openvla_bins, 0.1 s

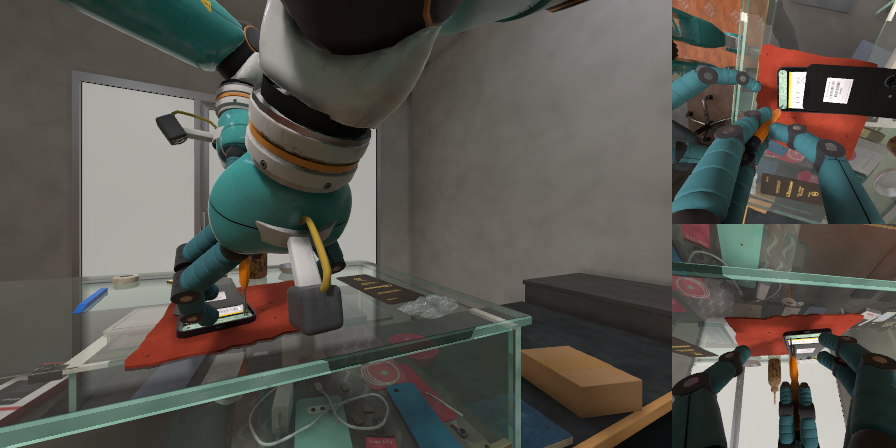R -71 67 218, -35 69 63, -87 0 -49, 75, tips 0 -46 146, 12 46 146, -12 45 146. L -111 16 266, 5 99 -10, -51 11 85, 0, tips 0 -7 136, 12 -22 155, -12 -16 156. Base. Head -22 0. Camera 113, 0 -100 0

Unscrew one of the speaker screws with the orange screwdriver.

128 128 128 128 128 128 150 128 128 128 128 128 128 128 128 128 127 128 127 128 90 128 0 128 128 128 128 128 128 128 128 128 128 128 128 128 128
